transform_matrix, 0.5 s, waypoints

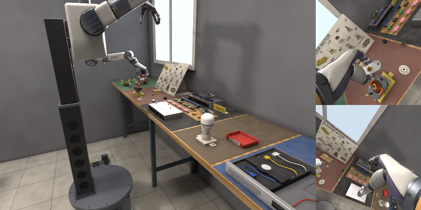R 449 47 1373, 0 0 -100, 100 0 0, 96, tips 15 -12 123, 21 106 124, 4 106 125, -13 107 122, -28 104 102. L 462 289 958, -1 -1 -100, -92 40 0, 31, tips 15 -24 124, 24 -70 125, 7 -70 125, -11 -42 56, -22 -42 51. Camera -48 -1210 1237, 38 87 -31, 91 -40 -3
right matrix: 0.000 1.000 -0.001 0.449 1.000 0.000 0.002 0.047 0.002 -0.001 -1.000 1.373; gripper: 0.096; thumb: 0.015 -0.012 0.123; index: 0.021 0.106 0.124; middle: 0.004 0.106 0.125; ring: -0.013 0.107 0.122; little: -0.028 0.104 0.102
left matrix: -0.402 -0.916 -0.006 0.462 -0.916 0.402 -0.006 0.289 0.008 0.003 -1.000 0.958; gripper: 0.031; thumb: 0.015 -0.024 0.124; index: 0.024 -0.070 0.125; middle: 0.007 -0.070 0.125; ring: -0.011 -0.042 0.056; little: -0.022 -0.042 0.051

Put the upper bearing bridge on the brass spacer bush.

right matrix: 0.001 1.000 0.000 0.449 1.000 -0.001 0.001 0.047 0.001 0.000 -1.000 1.373
left matrix: -0.044 -0.999 -0.002 0.435 -0.999 0.044 -0.008 0.335 0.008 0.002 -1.000 0.966; gripper: 0.017; thumb: 0.016 -0.041 0.120; index: 0.023 -0.061 0.123; middle: 0.006 -0.061 0.122; ring: -0.011 -0.043 0.056; little: -0.021 -0.041 0.051
